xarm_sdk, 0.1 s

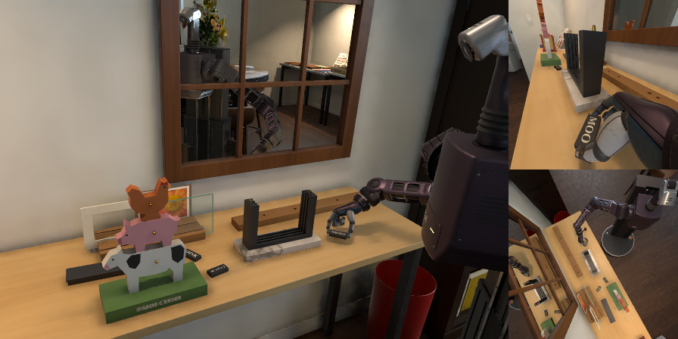R 266 -413 35, 9 60 -79, 99 -12 2, 35, tips 12 7 104, 13 71 105, 5 38 53, -8 34 48, -18 35 43. Base. Camera 346 740 684, 17 -91 -37, -98 -21 6
arm.set_servo_cartesian([266.3, -412.6, 35.1, 178.2, -37.4, 84.1])
arm.set_gripper_position(368)
arm.move_thumb(12.1, 7.2, 104.5)
arm.move_index(12.9, 71.4, 105.5)
arm.move_middle(5.3, 37.9, 53.3)
arm.move_ring(-8.2, 34.5, 48.4)
arm.move_little(-18.1, 34.5, 43.4)
base.move(0.0, 0.0, 0.0)

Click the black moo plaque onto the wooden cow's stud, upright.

arm.set_servo_cartesian([266.9, -379.7, 49.2, 176.1, -29.8, 86.5])
arm.set_gripper_position(206)
arm.move_thumb(14.2, 35.2, 99.1)
arm.move_index(15.2, 42.6, 99.6)
arm.move_middle(5.3, 37.7, 52.6)
arm.move_little(-18.0, 35.2, 42.8)
